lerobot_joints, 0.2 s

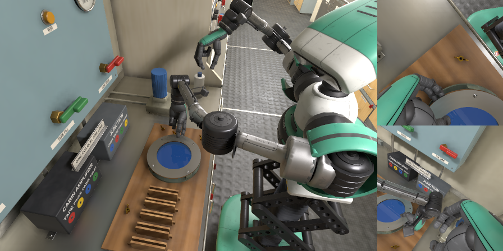R joints 103 72 -62 123 -83 81 -135, 418 -176 318, -6 24 -97, 97 26 0, 20, tips 15 29 125, 24 64 125, 6 64 126, -10 41 66, -22 39 59. L joints 93 -8 -94 53 83 -99 -26, 490 -30 65, -5 79 -61, -2 61 79, 29, tips 15 -28 124, 24 -72 125, 6 -72 125, -10 -41 62, -22 -40 55. Torso joints 256. Base. Camera 325 604 722, 14 -72 -68, -97 -23 4
{"right_j1.pos": 103.3, "right_j2.pos": 71.7, "right_j3.pos": -61.7, "right_j4.pos": 123.3, "right_j5.pos": -82.9, "right_j6.pos": 81.0, "right_j7.pos": -134.9, "right_grip.pos": 21, "right_thumb_x.pos": 15.1, "right_thumb_y.pos": 29.4, "right_thumb_z.pos": 124.5, "right_index_x.pos": 23.8, "right_index_y.pos": 64.4, "right_index_z.pos": 125.4, "right_middle_x.pos": 6.3, "right_middle_y.pos": 64.3, "right_middle_z.pos": 125.6, "right_ring_x.pos": -10.0, "right_ring_y.pos": 40.5, "right_ring_z.pos": 65.8, "right_little_x.pos": -21.5, "right_little_y.pos": 39.3, "right_little_z.pos": 59.3, "left_j1.pos": 92.8, "left_j2.pos": -7.6, "left_j3.pos": -93.9, "left_j4.pos": 53.4, "left_j5.pos": 83.2, "left_j6.pos": -99.0, "left_j7.pos": -26.3, "left_grip.pos": 30, "left_thumb_x.pos": 15.1, "left_thumb_y.pos": -27.8, "left_thumb_z.pos": 123.9, "left_index_x.pos": 24.4, "left_index_y.pos": -72.1, "left_index_z.pos": 125.0, "left_middle_x.pos": 6.2, "left_middle_y.pos": -71.8, "left_middle_z.pos": 125.1, "left_ring_x.pos": -10.1, "left_ring_y.pos": -40.9, "left_ring_z.pos": 61.9, "left_little_x.pos": -21.8, "left_little_y.pos": -40.0, "left_little_z.pos": 55.2, "t1.pos": 256.4, "forward.pos": 0.0, "left.pos": 0.0, "turn_left.pos": 0.0}

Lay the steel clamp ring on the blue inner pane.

{"right_j1.pos": 103.3, "right_j2.pos": 71.8, "right_j3.pos": -61.7, "right_j4.pos": 123.3, "right_j5.pos": -82.8, "right_j6.pos": 80.9, "right_j7.pos": -135.0, "right_grip.pos": 21, "right_thumb_x.pos": 15.3, "right_thumb_y.pos": 29.1, "right_thumb_z.pos": 124.0, "right_index_x.pos": 23.8, "right_index_y.pos": 64.5, "right_index_z.pos": 125.4, "right_middle_x.pos": 6.8, "right_middle_y.pos": 64.1, "right_middle_z.pos": 124.8, "right_ring_x.pos": -10.0, "right_ring_y.pos": 40.6, "right_ring_z.pos": 65.6, "right_little_x.pos": -21.3, "right_little_y.pos": 39.3, "right_little_z.pos": 59.3, "left_j1.pos": 92.2, "left_j2.pos": -6.7, "left_j3.pos": -93.3, "left_j4.pos": 54.5, "left_j5.pos": 82.9, "left_j6.pos": -97.0, "left_j7.pos": -25.8, "left_grip.pos": 31, "left_thumb_x.pos": 15.2, "left_thumb_y.pos": -26.8, "left_thumb_z.pos": 123.9, "left_index_x.pos": 22.9, "left_index_y.pos": -71.1, "left_index_z.pos": 124.0, "left_middle_x.pos": 5.7, "left_middle_y.pos": -71.2, "left_middle_z.pos": 123.6, "left_ring_x.pos": -10.2, "left_ring_y.pos": -41.4, "left_ring_z.pos": 63.7, "left_little_x.pos": -21.8, "left_little_y.pos": -40.2, "left_little_z.pos": 57.5, "t1.pos": 256.5, "forward.pos": 0.0, "left.pos": 0.0, "turn_left.pos": 0.0}
